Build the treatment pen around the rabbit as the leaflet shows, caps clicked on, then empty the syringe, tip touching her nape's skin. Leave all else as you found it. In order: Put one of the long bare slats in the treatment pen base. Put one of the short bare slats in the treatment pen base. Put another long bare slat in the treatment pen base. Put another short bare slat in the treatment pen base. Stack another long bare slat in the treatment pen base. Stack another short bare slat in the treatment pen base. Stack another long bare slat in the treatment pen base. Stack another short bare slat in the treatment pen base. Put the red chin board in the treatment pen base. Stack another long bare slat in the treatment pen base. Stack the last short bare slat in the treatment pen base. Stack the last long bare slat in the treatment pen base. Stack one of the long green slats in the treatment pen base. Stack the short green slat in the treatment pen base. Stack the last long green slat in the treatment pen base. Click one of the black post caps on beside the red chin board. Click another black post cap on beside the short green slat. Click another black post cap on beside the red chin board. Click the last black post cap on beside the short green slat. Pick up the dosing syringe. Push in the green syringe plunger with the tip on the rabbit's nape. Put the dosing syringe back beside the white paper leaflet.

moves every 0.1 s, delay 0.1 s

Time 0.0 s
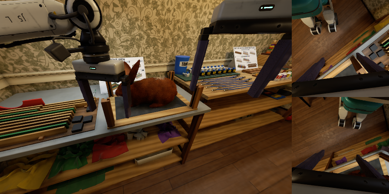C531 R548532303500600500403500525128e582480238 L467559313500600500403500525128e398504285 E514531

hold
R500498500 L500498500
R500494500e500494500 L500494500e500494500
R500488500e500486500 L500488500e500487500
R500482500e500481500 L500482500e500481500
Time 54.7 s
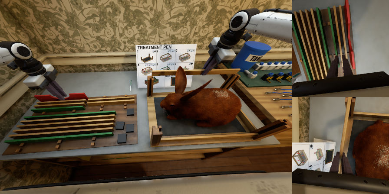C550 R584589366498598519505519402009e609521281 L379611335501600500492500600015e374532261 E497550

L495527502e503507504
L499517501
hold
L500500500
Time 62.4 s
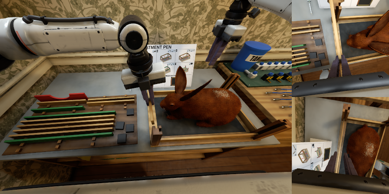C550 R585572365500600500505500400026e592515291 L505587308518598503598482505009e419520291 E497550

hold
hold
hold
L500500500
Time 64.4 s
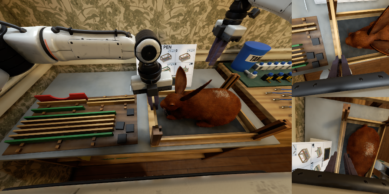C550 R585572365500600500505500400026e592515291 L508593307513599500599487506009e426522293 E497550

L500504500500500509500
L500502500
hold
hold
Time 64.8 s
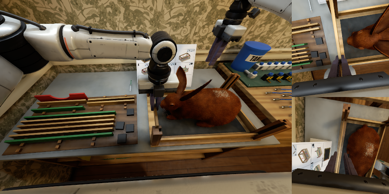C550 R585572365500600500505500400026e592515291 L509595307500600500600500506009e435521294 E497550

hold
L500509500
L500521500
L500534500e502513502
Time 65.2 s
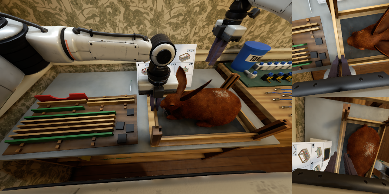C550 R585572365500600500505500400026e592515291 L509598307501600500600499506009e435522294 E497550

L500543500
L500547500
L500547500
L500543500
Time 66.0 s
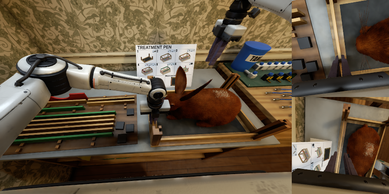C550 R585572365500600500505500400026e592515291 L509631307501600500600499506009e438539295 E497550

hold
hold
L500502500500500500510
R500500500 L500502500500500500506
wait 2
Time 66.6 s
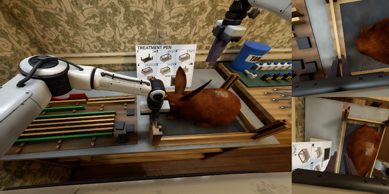C550 R585572365500600500505500400026e592515291 L509632307501600500600499506009e438540296 E497550

hold
hold
L500494500
L500485500
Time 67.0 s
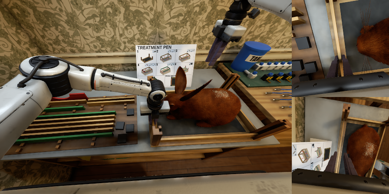C550 R585572365500600500505500400026e592515291 L509632307501600500600499505015e438540295 E497550

L500470500
L500454500
L493448499500498501500e489469498
L481453497499495501500e479470496
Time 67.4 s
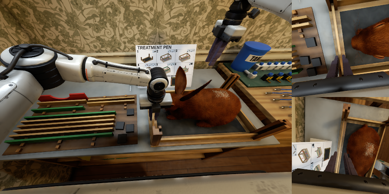C550 R585572365500600500505500400026e592515291 L509619307501600500600499506015e436534295 E497550

L465468496499489500500e463478493
L449487494500482500500
L439500492499479501500
L436504492499478501500
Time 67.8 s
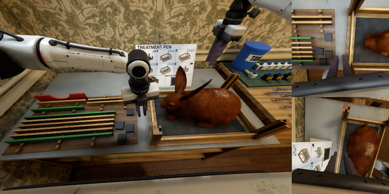C550 R585572365500600500505500400026e592515291 L491604305501600501597499526015e421523292 E497550

L435504492499478501500e441498473
L434504491499479501500e443498467
L435504491499479501500e446501462
L436504492499478501500
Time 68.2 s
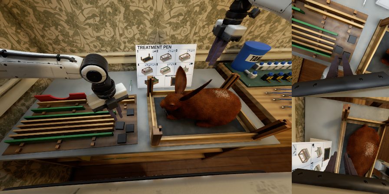C550 R585572365500600500505500400026e592515291 L462606301501600500583499556015e395523281 E497550

L435504492499478501500
L435504492499479501500
L435504491500479501500
L436504492500478501500e471509446
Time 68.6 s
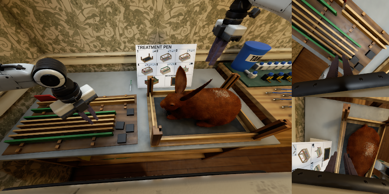C550 R585572365500600500505500400026e592515291 L434607298501600500560499580015e374526260 E497550

L436504492499478501500e478508448
L436503492499479501500
L436503492499479501500
L435503492500479501500
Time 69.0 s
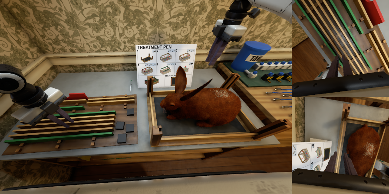C550 R585572365500600500505500400026e592515291 L406609294501600500531500595015e363531235 E497550

L439504492500478501500
L446504493499477502500
L456510495499481502500
L465520497500490501500
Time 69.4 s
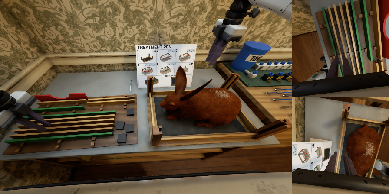C550 R585572365500600500505500400026e592515291 L380610291501600499498501600015e361536220 E497550

L477525498
L489524498
L496517499
L499507500
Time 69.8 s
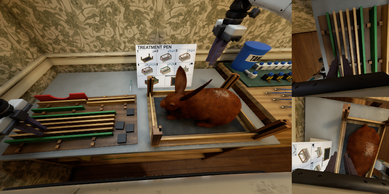C550 R585572365500600500505500400026e592515291 L372620290501600499492501600015e361537218 E497550

hold
hold
L500505501
L500511501
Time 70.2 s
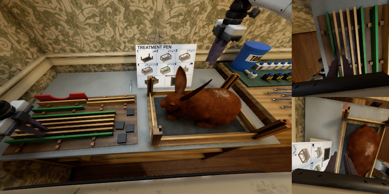C550 R585572365500600500505500400026e592515291 L372622290500600500493500600015e361537218 E497550

L500514500
L500514500
L500513500
L500512500
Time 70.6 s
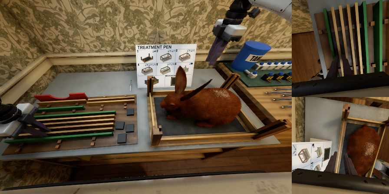C550 R585572365500600500505500400026e592515291 L372628290500600500493500600015e361537219 E497550

L500507500
hold
hold
L500500500500499500485
hold
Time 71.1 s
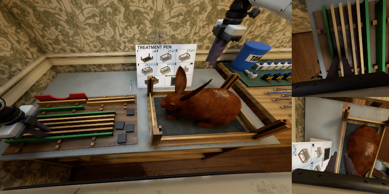C550 R585572365500600500505500400026e592515291 L372630290500600500493500600015e361537220 E497550

hold
hold
hold
L500500499
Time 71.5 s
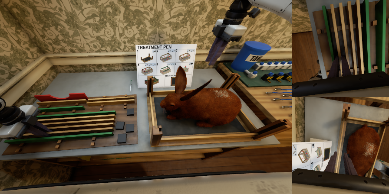C550 R585572365500600500505500400026e592515291 L372630290500600500492500600009e361537220 E497550

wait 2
L500500499500500500500
R499499499 L500499499
R497495498 L500491500
R493488495 L500481500
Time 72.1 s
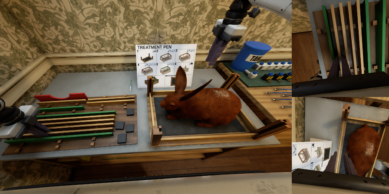C550 R585572365500600500505500400026e592514291 L372630290500600500492500600009e361538220 E497550

R485477491 L500465500
R479468487 L502453500
R473464481e501478490 L512449498
R470466475e505477487 L523451496
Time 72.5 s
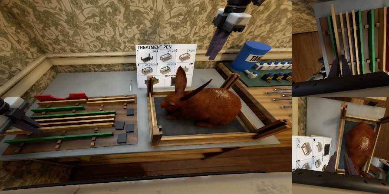C550 R579562362500600500505500400026e593510289 L372616290500600500492500600009e361537216 E497550

R470476467e513482484 L535455495500501500500
R470487460e519488482 L545460494
R470495456e519493483 L549462493499501499500
R470499455e517495484 L550463493499502499500
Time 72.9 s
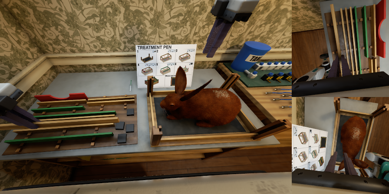C550 R565552348501600501505501400026e598502282 L386596288499600501493499600009e361536217 E497550

R470500454e514495486 L552467493
R471500454e510494488 L555471494e504478532
R471500454e506494490 L558478496e508474538
R470500454e503494492 L561485497e512472543
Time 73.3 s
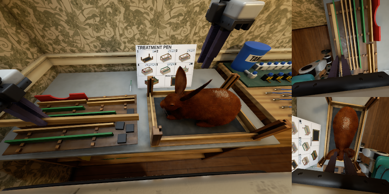C550 R551551325501600501505501400026e604499275 L412580284499600501494499600009e362530228 E497550

R470500455e500492494 L563493497e518472547
R470501455e497490495 L563498498e524473549
R470502454e494490496 L564500499e531474551
R470504455e491489498 L565500499e538474551
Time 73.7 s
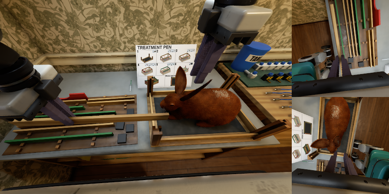C550 R539551307501600501505501400026e604495272 L435578283498600500494500600009e370517249 E497550

R470514460e488491502 L565500499e545476548
R471525465e486494507 L564500499e550479544
R474533474e485499511 L562501499e552483538
R478535482e484502514 L557501499e551487531
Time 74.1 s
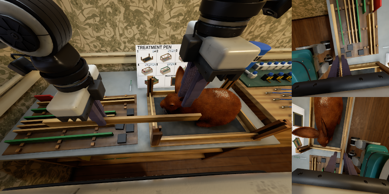C550 R525559288501600501505501400026e599490272 L466577282498600500494500600009e390506270 E497550

R482532489e485504513 L544501499e539492521
R485526494e487504512 L528500499
R487523497e488504511 L514500499
R487522499 L505500500
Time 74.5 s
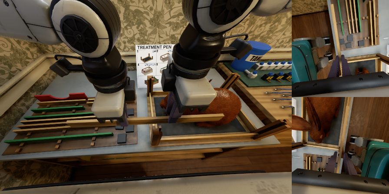C550 R518572284501600500505500400026e592491278 L482577282499600500494500600009e407501280 E497550

R489519500
R492514500
R496507500
hold
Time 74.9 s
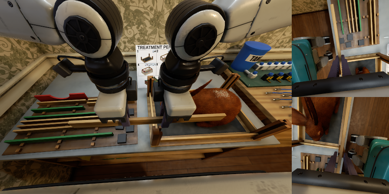C550 R514580284500600500505500400026e587493283 L483577282500600500494500600009e408501280 E497550

hold
R500500500500500500474
hold
hold
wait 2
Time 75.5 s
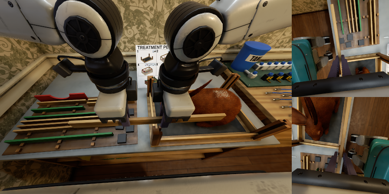C550 R514580284500600500505500400012e586493283 L483577282500600500494500600009e408501280 E497550

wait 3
L500500500500501500510
L500500500500501500506
L500500500500500500500
hold
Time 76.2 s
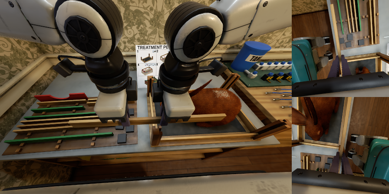C550 R514580284500600500505500400009e586493283 L483578282500600500495500600009e408502280 E497550

hold
hold
R505500500 L500496500
R514500500 L500487500
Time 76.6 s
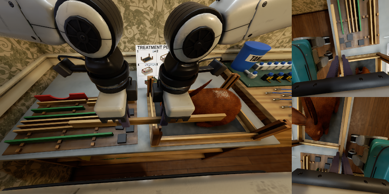C550 R514580284500600500505500400009e586493283 L483577282500600500495500600015e408502280 E497550

R528500501 L492479499
R544500502e546510478 L478475498
R555499502499500500500e556517469 L461479498
R561499501496500500500e557526464 L447488497
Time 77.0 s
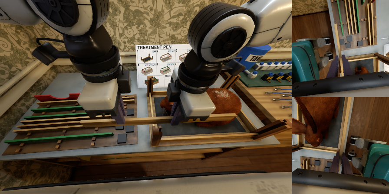C550 R526580284500600500505500400009e599496277 L478569282500600500495500600015e403500276 E497550

R563500500494500499500e552531461 L443499503
R563500500493500499500e543533460 L447510515
R562500500493500498500e535532461 L457522528
R559501499493500498500e526531466 L469530540500499501500
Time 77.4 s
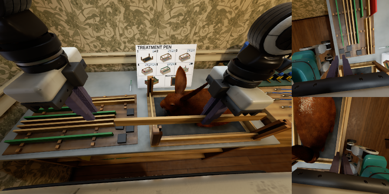C550 R553580285498600492505492400009e623510260 L455568284501600500495500600015e383507263 E497550

R551504500494500499500e519527471 L476535546
R541507501496500499500 L478536547
R533510502497500499500 L478537547
R529514502 L478537548501499501500
